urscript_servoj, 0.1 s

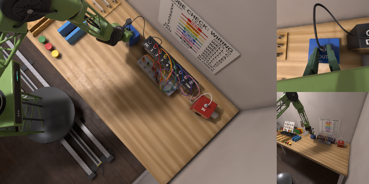R joints -19 46 119 140 24 -164, 820 322 85, 43 42 -80, 70 -71 1, 24. Torso joints 740. Camera 826 -223 1188, -1 17 -99, 99 -14 -3
servoj([-0.3246, 0.7958, 2.0758, 2.4374, 0.4111, -2.8579])
rq_move(196)
set_torso([0.740])

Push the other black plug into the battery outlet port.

servoj([-0.3239, 0.7919, 2.0793, 2.4360, 0.4112, -2.8572])
